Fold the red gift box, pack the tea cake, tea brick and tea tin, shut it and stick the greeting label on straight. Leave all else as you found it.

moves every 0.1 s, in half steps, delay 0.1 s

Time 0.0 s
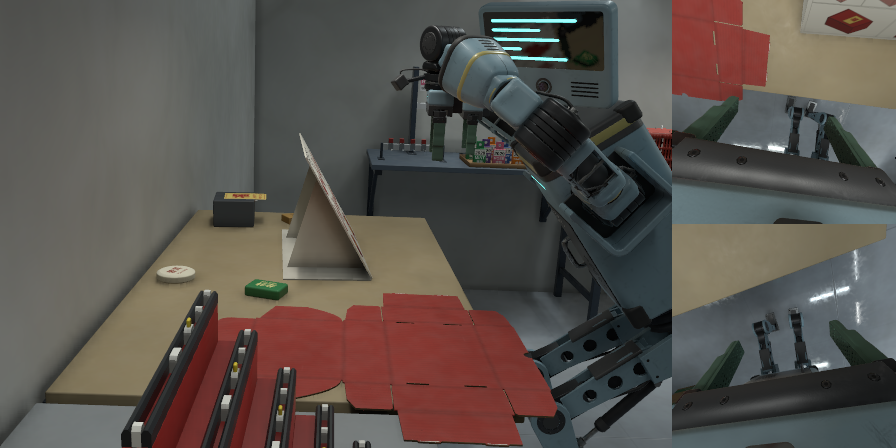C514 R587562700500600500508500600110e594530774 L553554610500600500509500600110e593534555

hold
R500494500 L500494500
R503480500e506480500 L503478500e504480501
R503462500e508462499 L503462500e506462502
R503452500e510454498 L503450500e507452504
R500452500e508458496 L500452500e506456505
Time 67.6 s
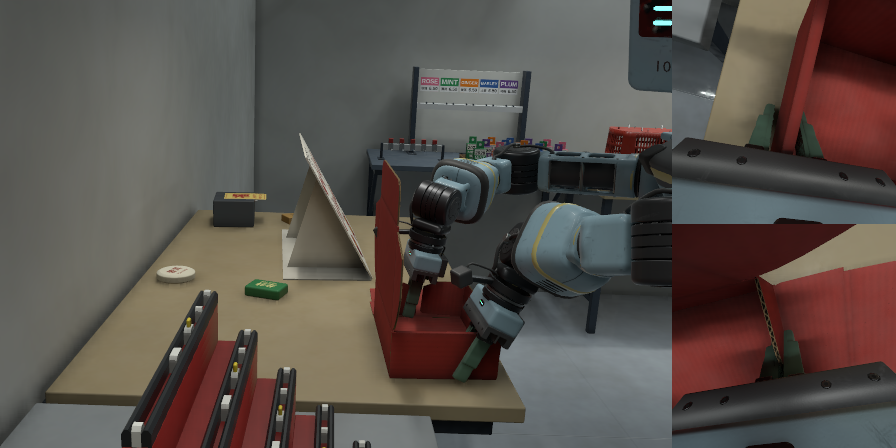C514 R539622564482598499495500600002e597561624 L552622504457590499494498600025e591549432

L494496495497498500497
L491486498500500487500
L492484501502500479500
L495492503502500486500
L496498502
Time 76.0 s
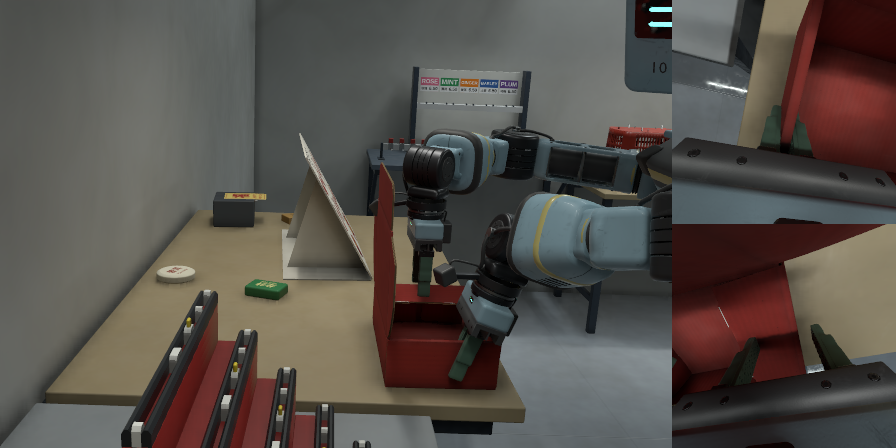C514 R543606553500600501497499600067e592551612 L549619495467595500498500600009e594545426

R498512499
hold
hold
R499520504501502527476
R501536508500502555500e524504565
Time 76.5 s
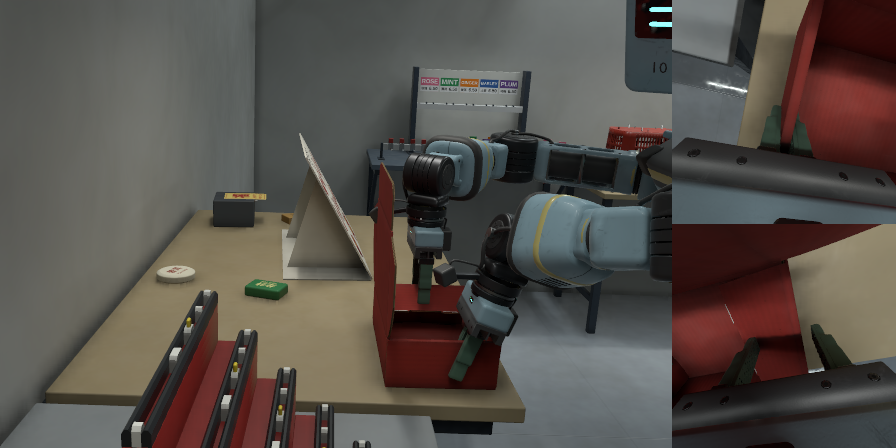C514 R542608552498600501498499600065e592553612 L549619495467595500498499600009e594545426

R502540510498500561479e527504564
R499534507498498548500e519512542
R496532502500498531496e510518522
R496530502499500520500e505518512
R497522503500500513490
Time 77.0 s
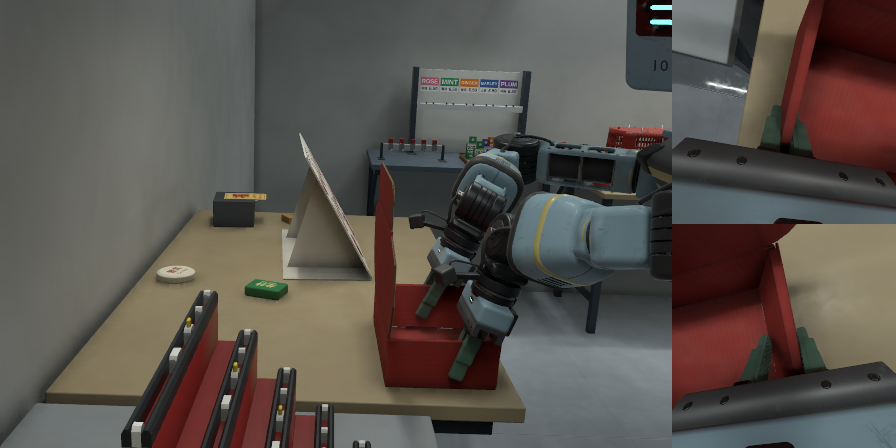C514 R542617554455590500498499600033e597555624 L549619496467595500499499600009e594545426

R499514507500500506500
R499510507502500501490
R499510510503500500490
R499510510503500500490
R498510512506500500490
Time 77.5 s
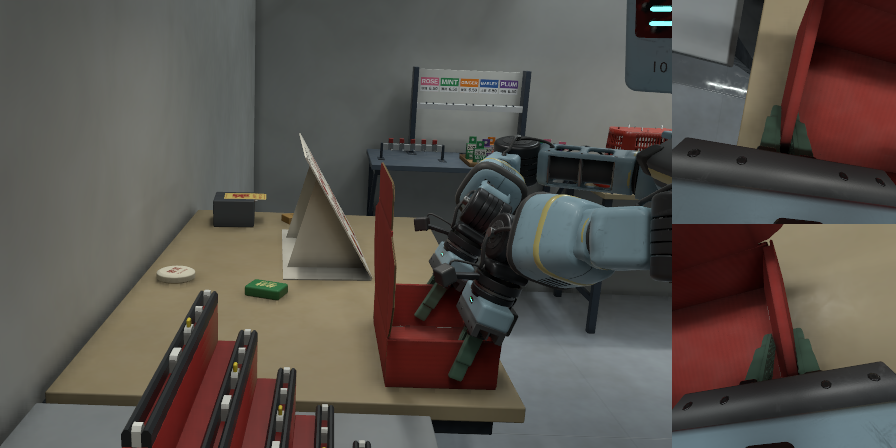C514 R542618555451587498498502600024e598557627 L549619495467595500499499600009e594545426

R500512513506502500490
R500512513506502500490
R499512510507500498490
R499512510507500498491
R499512507507500498492
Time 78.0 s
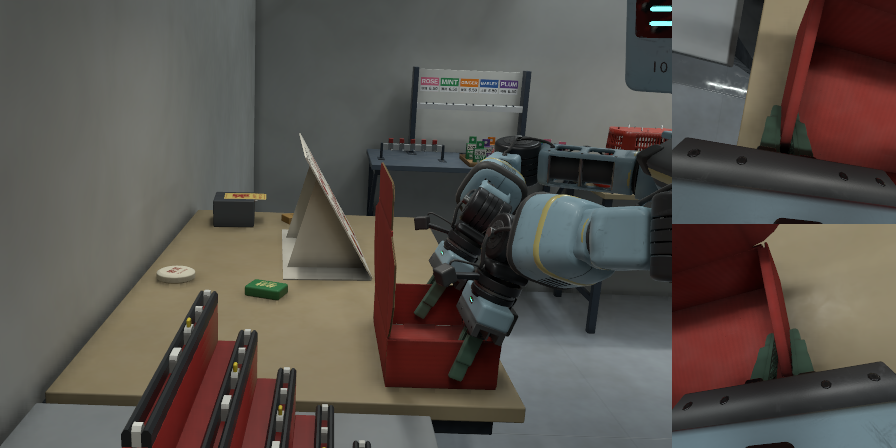C514 R542618556451587497498502600015e599557628 L549619495467595500499499600009e594545426

R499512507507500498493
R499512504504500498494
R499512502501500498495
R499512502501500498495
R499514502501500498497
R497524500
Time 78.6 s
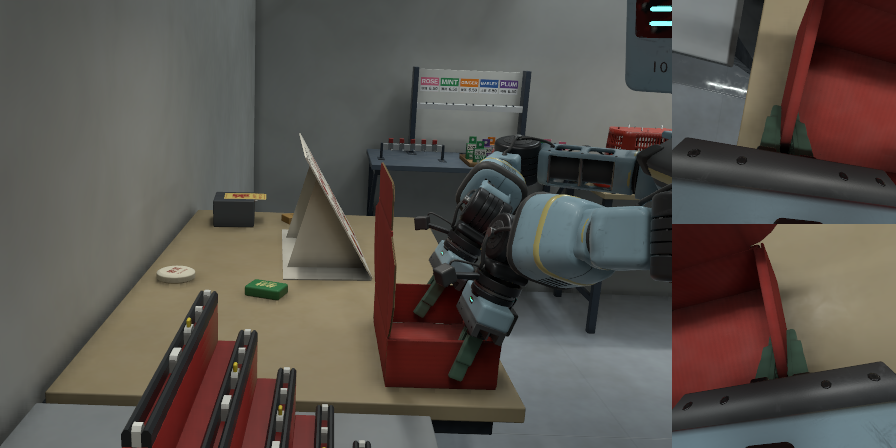C514 R542618557451587500498499600009e599557628 L549619495467595500499499600009e594545426

R497536500
R496546502500500497505
R494552500
R493546502
R493548502500500500515 L500516500503500500516
